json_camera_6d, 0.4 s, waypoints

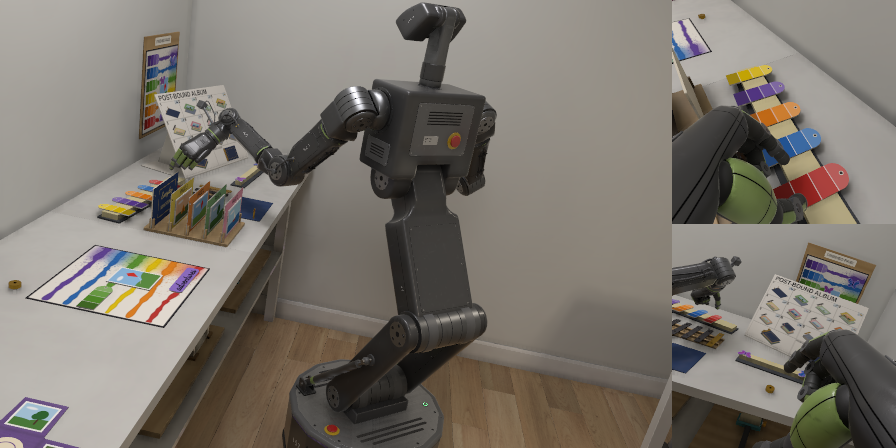R 102 -299 2239, -61 79 -3, -79 -61 0, 50, tips 15 2 124, 15 91 125, 6 44 74, -10 40 66, -21 39 60. L -507 -188 2035, -63 62 46, 36 -29 88, 19, tips 15 -23 124, 15 -70 125, 6 -43 75, -10 -40 66, -21 -39 59. Base. Camera 727, 16 -92 -36
{"right": {"position": [0.102, -0.299, 2.239], "rotation": [0.020, -0.019, -1.000, -0.794, -0.608, -0.004], "gripper": 0.050, "thumb": [0.015, 0.002, 0.124], "index": [0.015, 0.091, 0.125], "middle": [0.006, 0.044, 0.074], "ring": [-0.010, 0.040, 0.066], "little": [-0.021, 0.039, 0.060]}, "left": {"position": [-0.507, -0.188, 2.035], "rotation": [-0.684, -0.728, 0.037, 0.361, -0.294, 0.885], "gripper": 0.019, "thumb": [0.015, -0.023, 0.124], "index": [0.015, -0.070, 0.125], "middle": [0.006, -0.043, 0.075], "ring": [-0.010, -0.040, 0.066], "little": [-0.021, -0.039, 0.059]}, "base": [0.000, 0.000, 0.000]}

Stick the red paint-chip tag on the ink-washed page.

{"right": {"position": [0.102, -0.299, 2.238], "rotation": [0.020, -0.020, -1.000, -0.794, -0.608, -0.004], "gripper": 0.050, "thumb": [0.015, 0.003, 0.125], "index": [0.015, 0.092, 0.126], "middle": [0.006, 0.044, 0.073], "ring": [-0.010, 0.041, 0.066], "little": [-0.021, 0.039, 0.060]}, "left": {"position": [-0.512, -0.158, 2.051], "rotation": [-0.718, -0.693, -0.058, 0.243, -0.328, 0.913], "gripper": 0.019, "thumb": [0.015, -0.023, 0.124], "index": [0.015, -0.071, 0.125], "middle": [0.006, -0.043, 0.074], "ring": [-0.010, -0.041, 0.066], "little": [-0.021, -0.039, 0.059]}, "base": [0.000, 0.000, 0.000]}
